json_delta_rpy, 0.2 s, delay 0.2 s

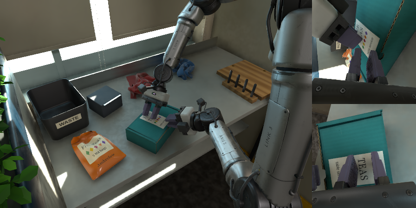R 433 131 88, -3 62 -78, 100 4 -1, 29. L 339 121 97, 90 5 -43, -43 -3 -90, 14. Camera 46 661 683, 43 -64 -64, -83 -56 1

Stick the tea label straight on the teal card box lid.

{"right": {"position": {"x": -3.1, "y": -0.1, "z": 6.8}, "grip": 0.30}, "left": {"position": {"x": -12.5, "y": 18.2, "z": 23.7}, "grip": 0.38}}
